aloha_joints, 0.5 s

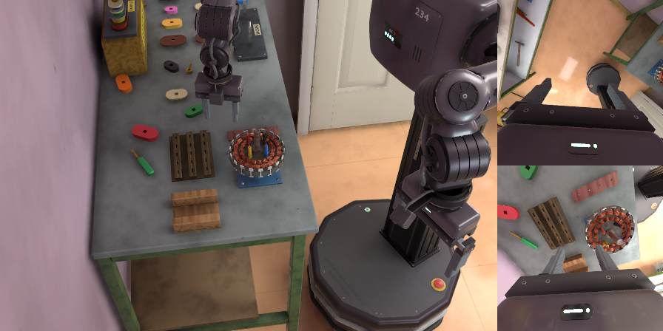R joints 102 53 -114 105 -74 3 93, 461 -256 199, 0 0 -100, -75 66 0, 60. L joints -17 140 18 92 -81 47 111, 460 407 468, 0 0 -100, 0 -100 0, 110. Torso joints 828. Base. Camera 952 705 1269, -33 -56 -76, -85 53 -3
[-0.292, 2.440, 0.306, 1.598, -1.410, 0.817, 1.940, 1.00, 1.785, 0.919, -1.998, 1.836, -1.291, 0.056, 1.624, 0.55, 0.828, 0.000, 0.000, 0.000]

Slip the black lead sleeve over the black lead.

done
